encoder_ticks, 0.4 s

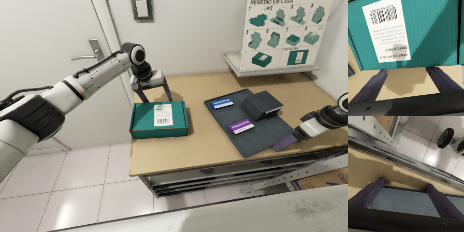R joints 56 97 -79 107 87 -65 -2, 321 -512 856, 4 1 -100, -23 97 0, 112. L joints 73 7 -71 56 74 -81 39, 590 -3 896, 8 -25 -97, 10 97 -24, 100. Torso joints 392. Base. Head -8 52. Camera 141 -11 1354, 61 -9 -79, -14 -99 0
2685,3152,1153,3271,3041,1309,2027,112,2881,2128,1238,2680,2891,1131,2495,100,392,0,0,2048,1957,2640

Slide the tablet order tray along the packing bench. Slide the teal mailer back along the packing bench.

2706,3045,1194,3217,3007,1268,2134,112,2843,2228,1217,2933,2868,1115,2674,100,391,0,0,2049,1955,2640
